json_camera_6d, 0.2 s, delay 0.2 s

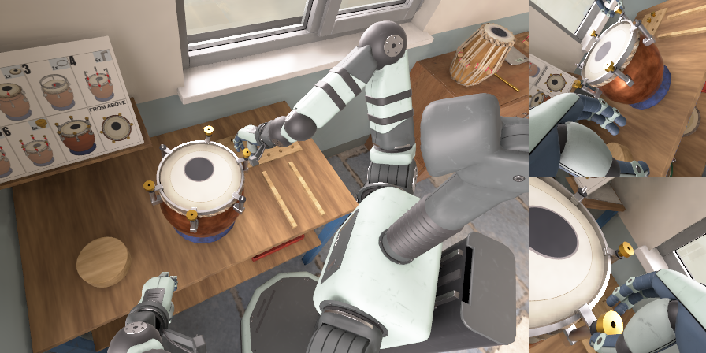R -55 -69 900, -14 54 83, -66 -68 32, 31, tips 13 17 104, 20 61 105, 5 61 105, -8 34 52. L -192 253 634, -10 54 84, 9 84 -53, 43, tips 13 -12 105, 20 -67 105, 5 -67 105, -8 -34 55. Base. Camera 1012, 13 -54 -83
{"right": {"position": [-0.055, -0.069, 0.900], "rotation": [-0.735, 0.504, -0.454, -0.663, -0.675, 0.323], "gripper": 0.031, "thumb": [0.013, 0.017, 0.104], "index": [0.020, 0.061, 0.105], "middle": [0.005, 0.061, 0.105], "ring": [-0.008, 0.034, 0.052]}, "left": {"position": [-0.192, 0.253, 0.634], "rotation": [0.991, -0.024, 0.133, 0.092, 0.842, -0.532], "gripper": 0.043, "thumb": [0.013, -0.012, 0.105], "index": [0.020, -0.067, 0.105], "middle": [0.005, -0.067, 0.105], "ring": [-0.008, -0.034, 0.055]}, "base": [0.000, 0.000, 0.000]}

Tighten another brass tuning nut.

{"right": {"position": [-0.041, -0.063, 0.897], "rotation": [-0.737, 0.511, -0.443, -0.664, -0.672, 0.329], "gripper": 0.019, "thumb": [0.013, 0.025, 0.103], "index": [0.020, 0.057, 0.105], "middle": [0.005, 0.057, 0.104], "ring": [-0.008, 0.034, 0.055]}, "left": {"position": [-0.194, 0.255, 0.634], "rotation": [0.991, -0.025, 0.132, 0.092, 0.842, -0.531], "gripper": 0.043, "thumb": [0.013, -0.012, 0.105], "index": [0.020, -0.068, 0.105], "middle": [0.005, -0.068, 0.105], "ring": [-0.008, -0.033, 0.055]}, "base": [0.000, 0.000, 0.000]}
